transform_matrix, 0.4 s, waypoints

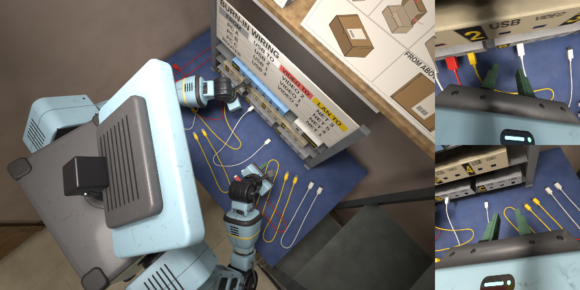R 454 -203 144, 76 0 -65, 1 -100 2, 33. L 574 100 78, 36 -15 -92, -40 -92 -1, 38. Base. Camera 168 -220 1166, 19 21 -96, 76 -65 0
right matrix: 0.654 0.007 0.757 0.454 0.017 -1.000 -0.005 -0.203 0.757 0.016 -0.654 0.144; gripper: 0.033
left matrix: 0.842 -0.402 0.359 0.574 -0.374 -0.916 -0.148 0.100 0.388 -0.009 -0.922 0.078; gripper: 0.038
base: 0.000 0.000 0.000

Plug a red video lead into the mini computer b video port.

right matrix: 0.652 -0.004 0.758 0.453 0.011 -1.000 -0.014 -0.203 0.758 0.018 -0.652 0.144
left matrix: 0.514 -0.828 0.224 0.548 -0.763 -0.561 -0.322 0.161 0.392 -0.005 -0.920 0.088
base: 0.001 0.000 0.000
